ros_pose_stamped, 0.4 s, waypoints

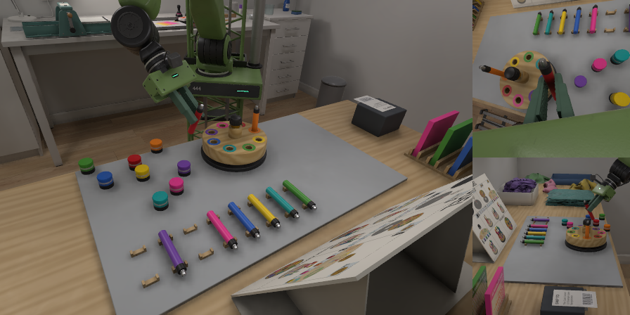R 793 18 127, 35 61 -71, 82 -57 -8, 14. Base. Camera 1386 93 442, -82 3 -57, -1 100 6
pose: {position: {x: 0.7931, y: 0.0185, z: 0.1275}, orientation: {x: -0.827, y: -0.413, z: -0.318, w: 0.210}}
gripper: {position: 0.0141}
base: {forward: 0.0000, left: 0.0000, turn_left: 0.000}

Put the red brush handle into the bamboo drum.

pose: {position: {x: 0.6888, y: 0.1200, z: 0.1388}, orientation: {x: -0.696, y: -0.428, z: -0.488, w: 0.306}}
gripper: {position: 0.0000}
base: {forward: -0.0001, left: 0.0000, turn_left: 0.000}
